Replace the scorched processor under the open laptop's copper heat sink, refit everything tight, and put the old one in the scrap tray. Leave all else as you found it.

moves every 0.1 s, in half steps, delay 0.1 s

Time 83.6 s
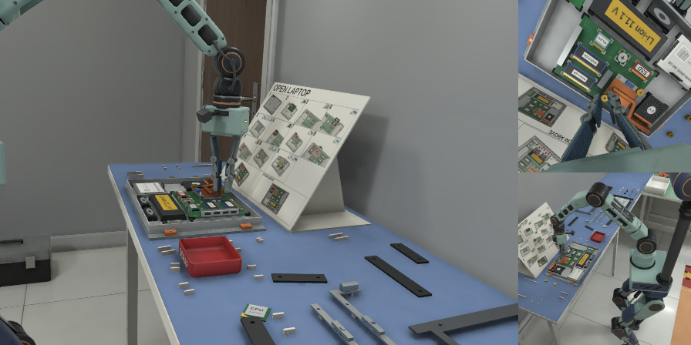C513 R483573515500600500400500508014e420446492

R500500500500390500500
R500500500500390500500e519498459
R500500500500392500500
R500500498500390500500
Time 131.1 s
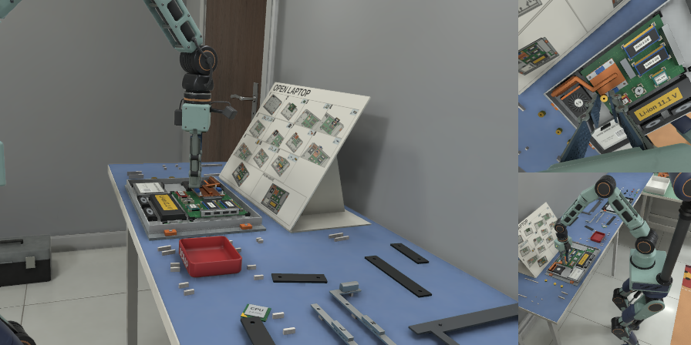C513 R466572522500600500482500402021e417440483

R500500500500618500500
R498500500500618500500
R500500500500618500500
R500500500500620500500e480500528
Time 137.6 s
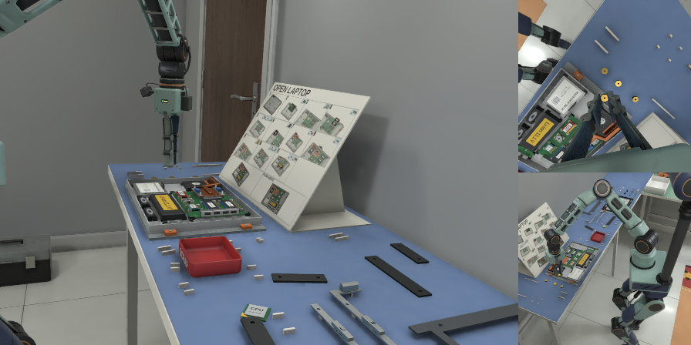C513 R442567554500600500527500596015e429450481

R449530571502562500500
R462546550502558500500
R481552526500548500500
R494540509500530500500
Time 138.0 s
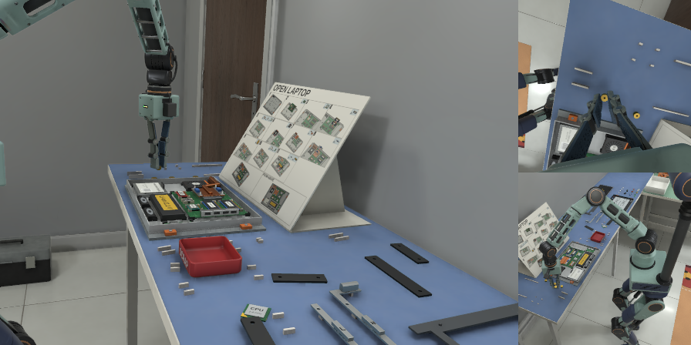C513 R434576565500600500564500577015e425454495

R500524502502512500500
R498512500
R500504498500500500510
R500502500498500500508
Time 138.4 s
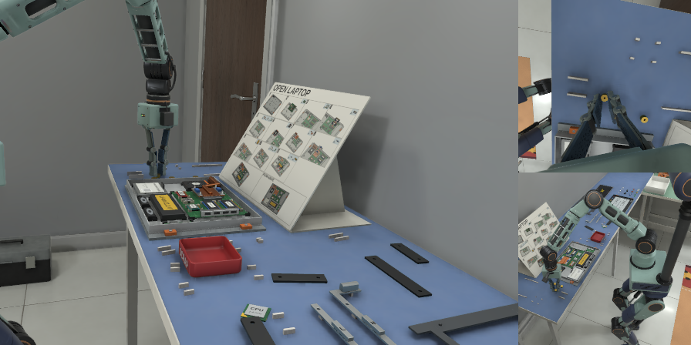C513 R434579565500600500568500573017e425455496

R500502500
hold
hold
hold
R500486500
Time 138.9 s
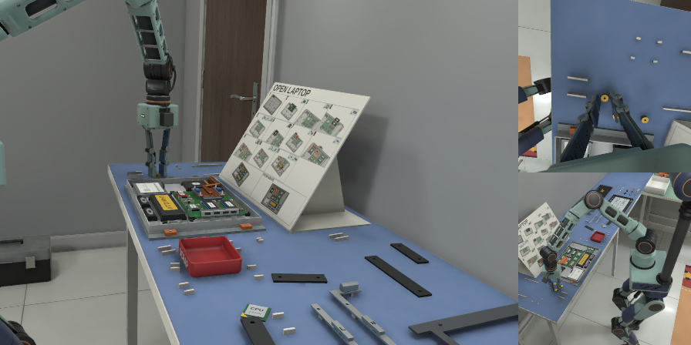C513 R434579565500600500569500573023e425455496

R500472498500504500492
R510454486502510500500
R520446470500514500500e496466458
R536454447500518500500
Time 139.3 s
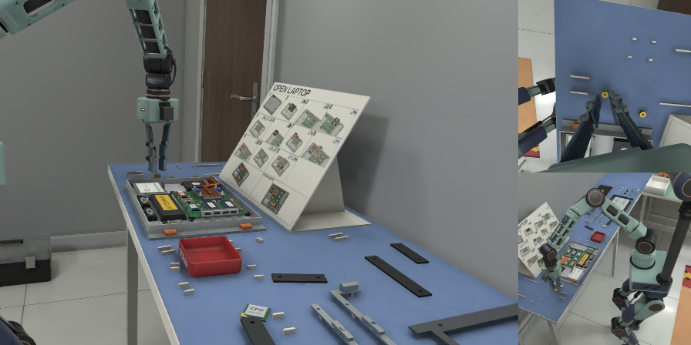C513 R435572563500600501572499569015e424450491

R551472430500518502500
R558486418500518502500
R558496418500516500500
R559500416498516500500
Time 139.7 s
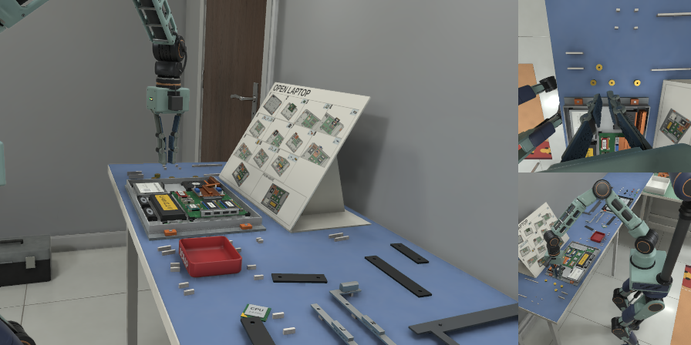C513 R446566548500600501581500559015e424444478

R558502418498516500500
R559502416500516500500
R558500418500516500500
R555502423500514500500e510502451
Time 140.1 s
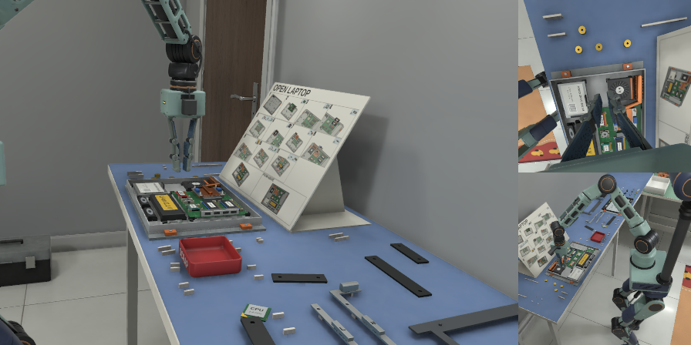C513 R458566530500600501587500549015e425442467

R548506434498512500500
R533512451498512500500
R520512472500510500500
R507508487500506500500
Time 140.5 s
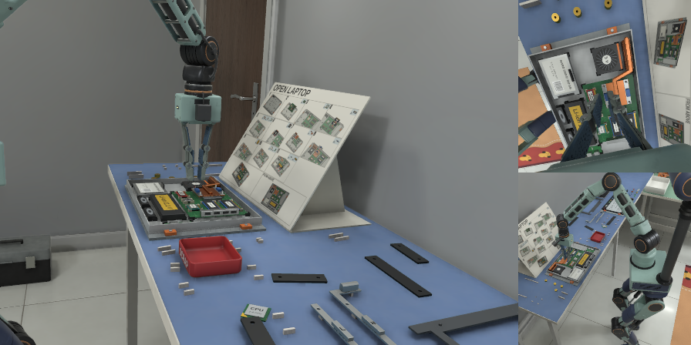C513 R467568517500600500591500541015e427443461

R503504497
R500502500
hold
hold
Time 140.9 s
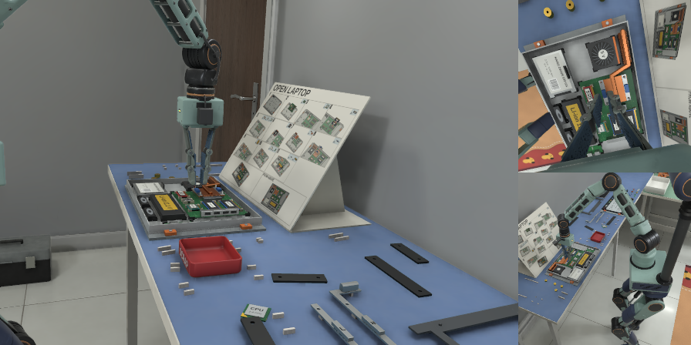C513 R468569516500600500592500539015e427443461

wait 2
R500514502
R499526504
R499526504
R500516500
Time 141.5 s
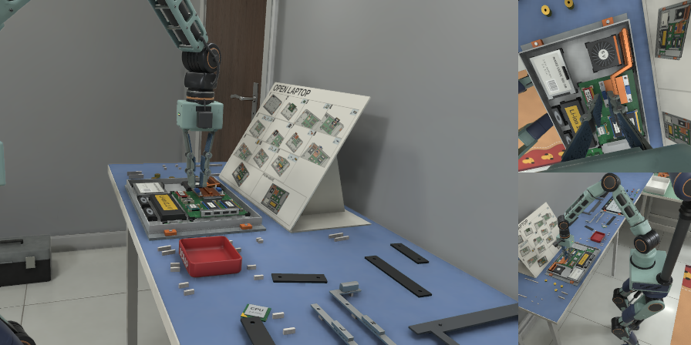C513 R468573516500600500592500539015e429445462

R498510500
R500504500
hold
R500498500500500500485
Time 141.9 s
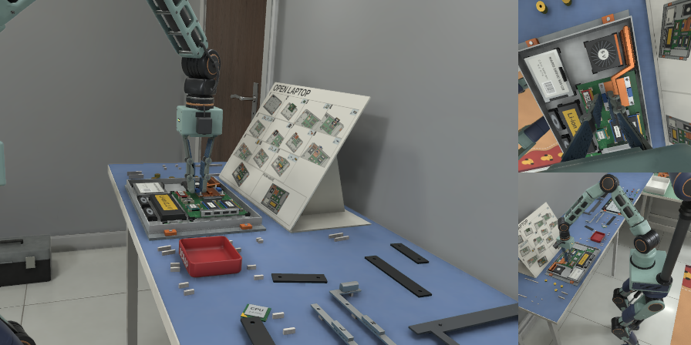C513 R468574516500600500592500539015e430446462

hold
R500500500
hold
hold
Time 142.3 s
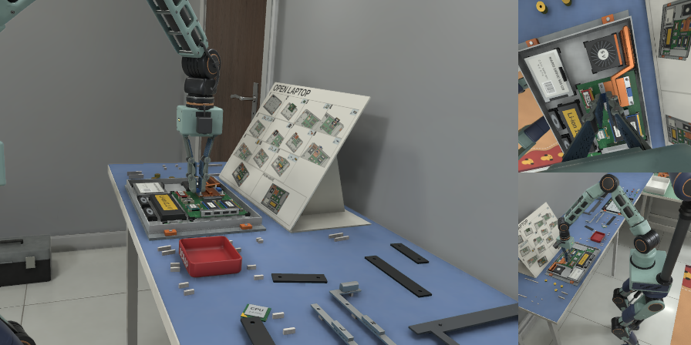C513 R468574516500600500592500539008e430446462

hold
hold
hold
R500490500
R500480502
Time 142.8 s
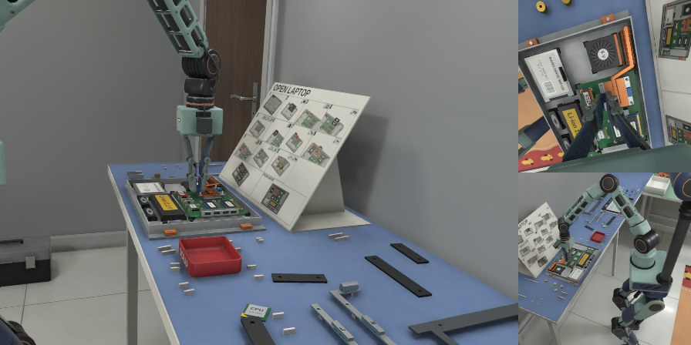C513 R468573516500600500592500539008e429446462

R491468512
R482466529
R465472555
R451484578
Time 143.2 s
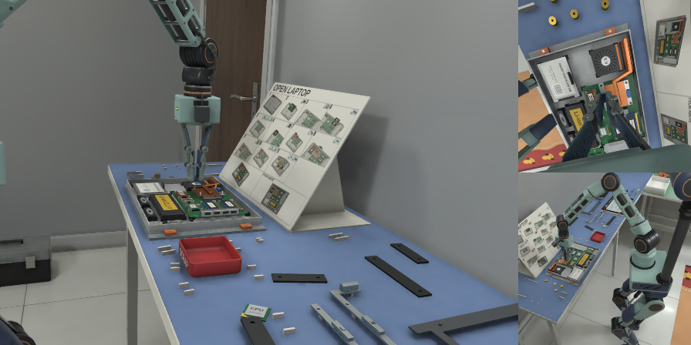C513 R464567523500600501592500539008e426442465

R444492589
R440498596e493508558
R441500594e495514559
R441500592e493514558
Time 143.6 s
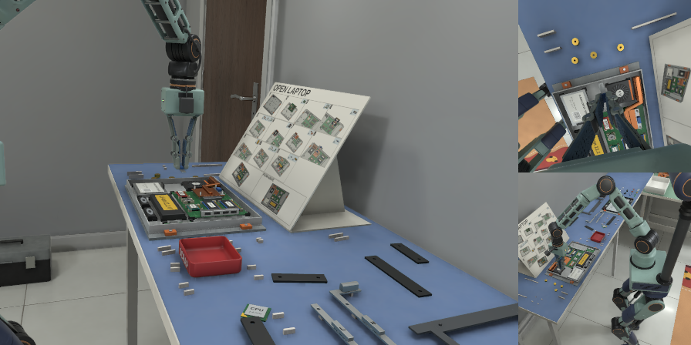C513 R451566543500600500592500539008e424444478

R438500596
R441500594
R441500592
R441502592
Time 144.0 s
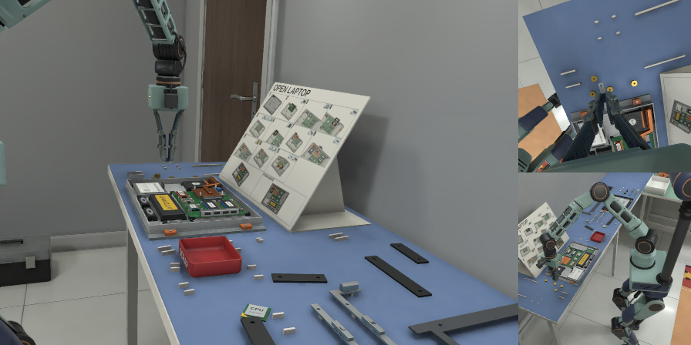C513 R438566563500600500592500539008e421447492

R442516590
R451532580
R464550559
R479560534
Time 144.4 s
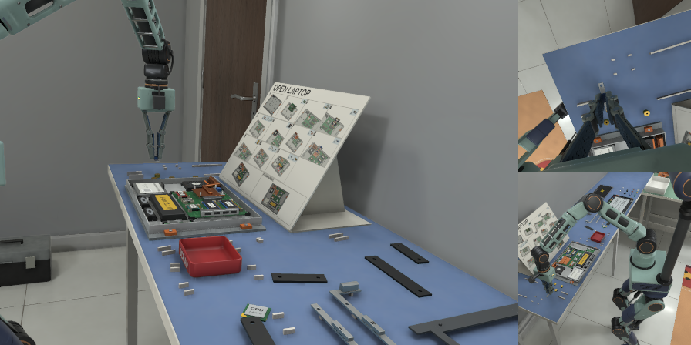C513 R428572580500600499592500539008e418456507

R493550513
R500530502
R500512498
R500504498500500500510
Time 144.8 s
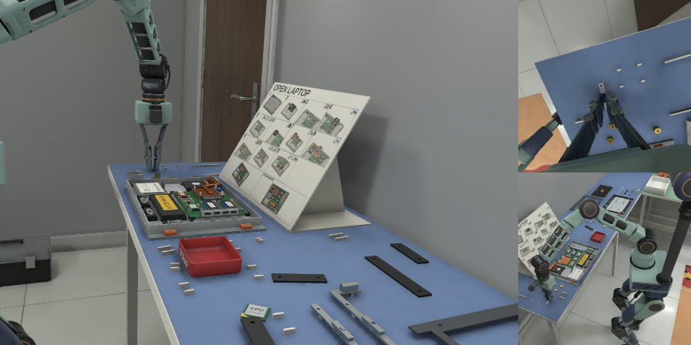C513 R427580582500600500592500539008e418460510

R500502500500500500507
hold
hold
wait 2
R500484500e504496491
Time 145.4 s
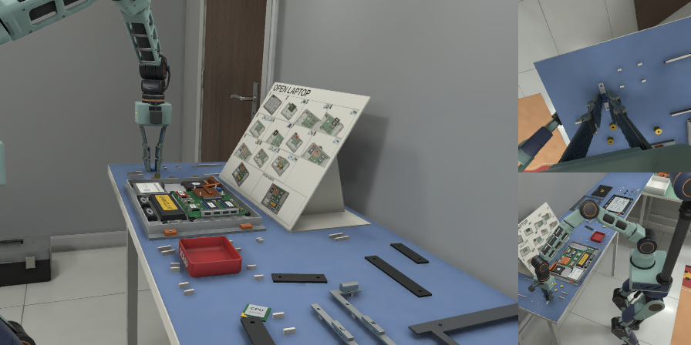C513 R426580582500600500592500539015e418460510

R503466497
R517446482
R529438466
R550452443
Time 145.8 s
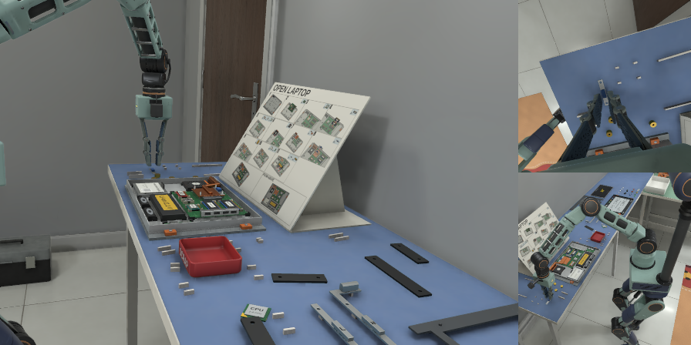C513 R429572580501600500592499539015e419454504

R566474426
R575490416
R575498416
R576500414
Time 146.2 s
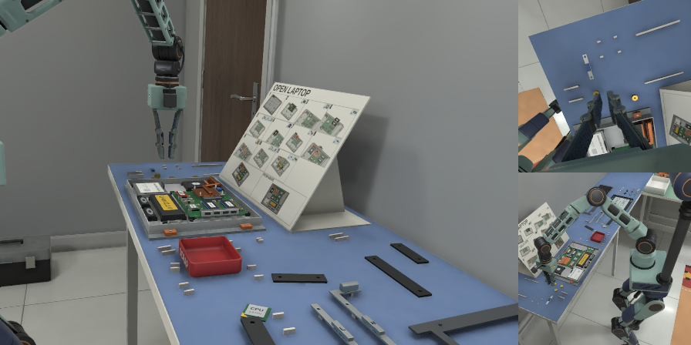C513 R441566566500600501592500539015e422449494

R575500416e526494439
R575500416
R575502416
R576502414
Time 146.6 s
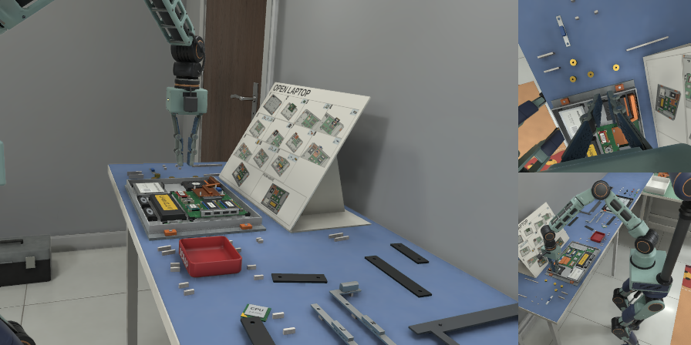C513 R459566545500600501592500539015e428448477

R573500417
R570502421
R563506430
R546510448
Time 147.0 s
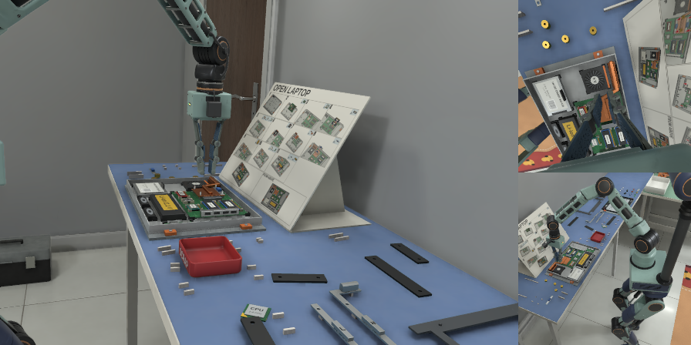C513 R475567527500600501592500539015e432449467

R528512472
R514510487
R505504495
R500500498
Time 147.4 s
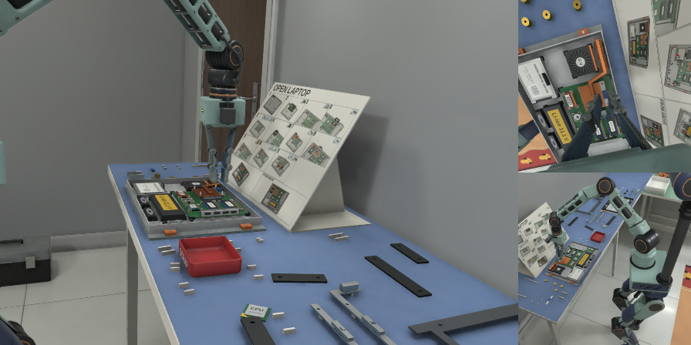C513 R480569521500600500592500539015e433451465

hold
hold
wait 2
R500514502
R500526502
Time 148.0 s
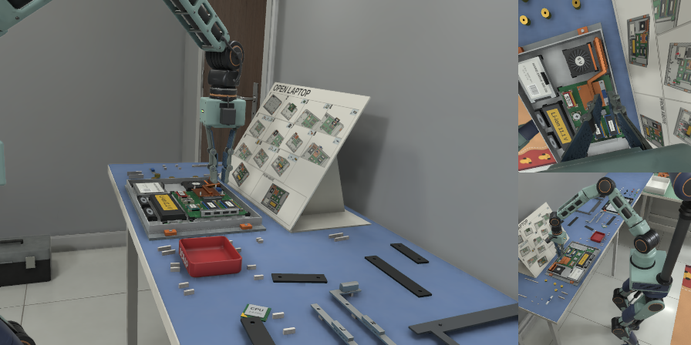C513 R480569521500600500592500539015e434451465

R500526502e510516501
R500518500e509512498
R500510500
hold
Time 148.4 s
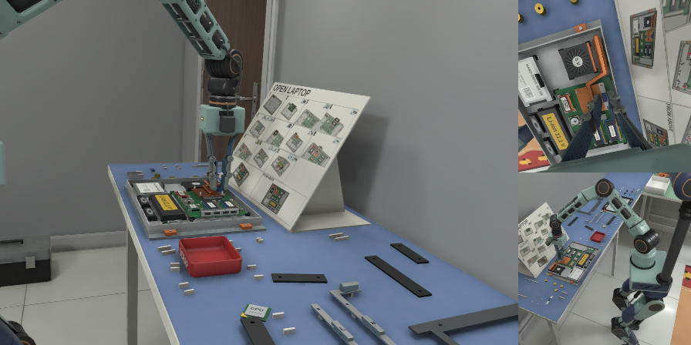C513 R480574521500600500592500539015e435453465

hold
R500500498500500500485
hold
R500500500
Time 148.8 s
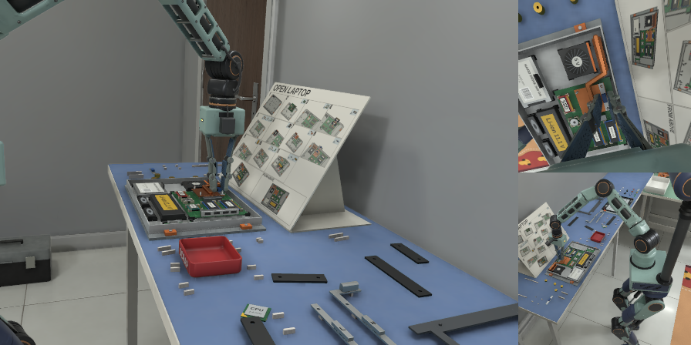C513 R480574521500600500592500539013e435454465

hold
hold
hold
hold
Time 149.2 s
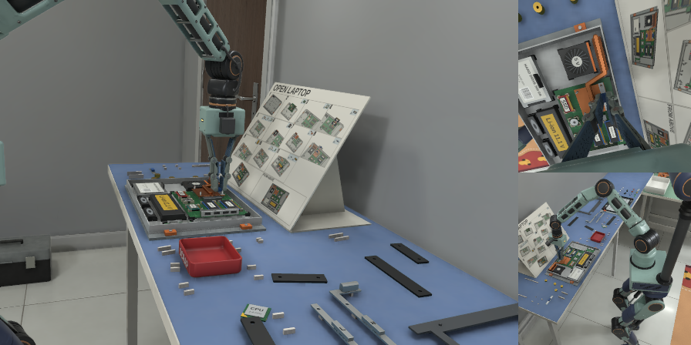C513 R480574521500600500592500539008e435454465

hold
R500490500
R498478501
R489468510
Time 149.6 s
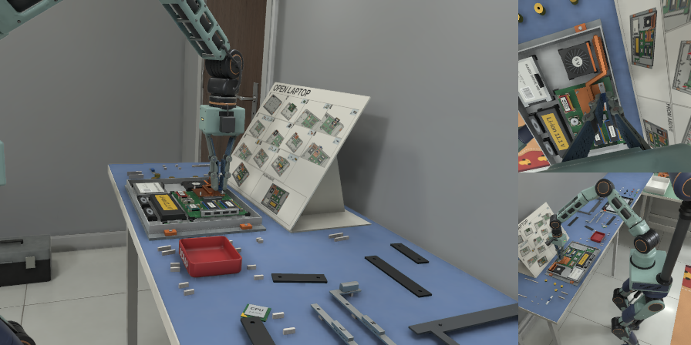C513 R480572521500600500592500539008e434452465

R476466523
R454472544
R433482561
R422494571
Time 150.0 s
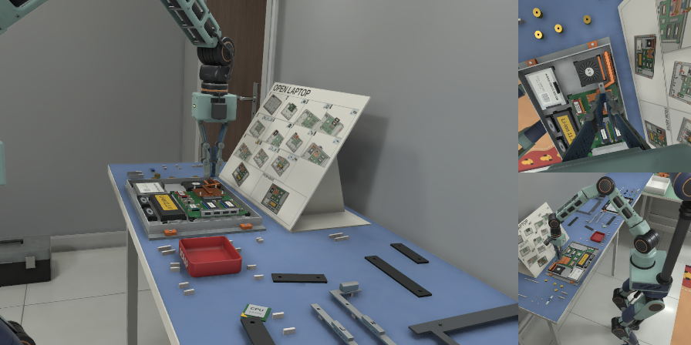C513 R471566530500600500592500539008e430447469

R421498575
R420500577e482496545
R419500576e482500545
R419502574e481500549
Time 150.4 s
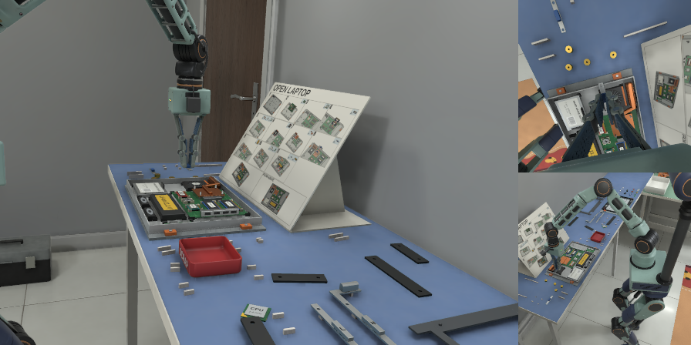C513 R454566546500600500592500539008e425446480

R419500576e478500552
R419500576e478504554
R419500576e476508554
R419500576
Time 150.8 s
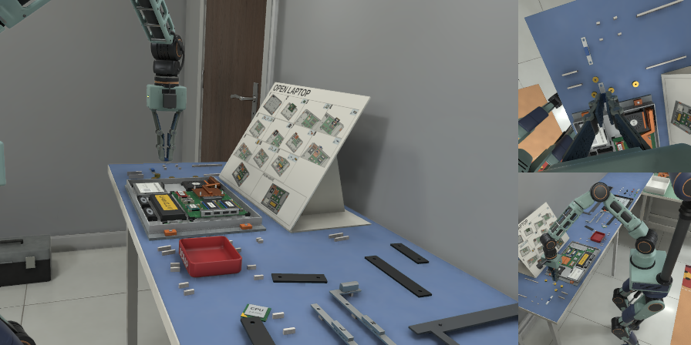C513 R436566563500600500592500539008e420447492

R421502573
R424516569
R429534567
R451550547
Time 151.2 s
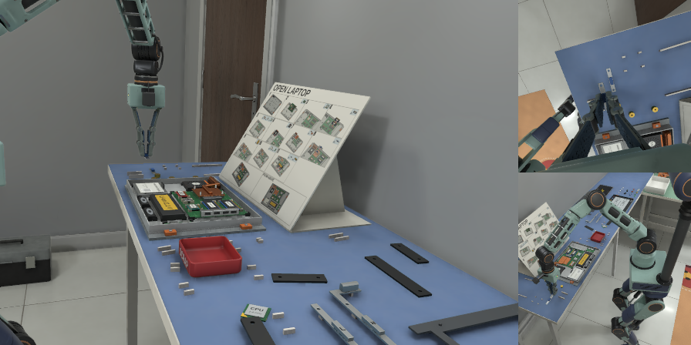C513 R419570579500600499592500539008e415451506

R475558525502500500500
R492548508
R498532501
R500512500
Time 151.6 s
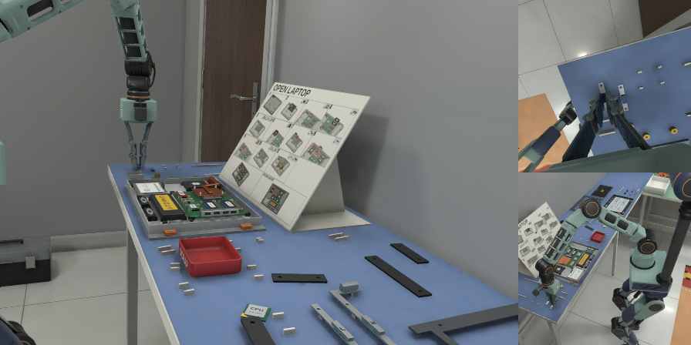C513 R416580582500600500592500539008e414457511

R500504500500500500510
R500500500500500500507
hold
hold
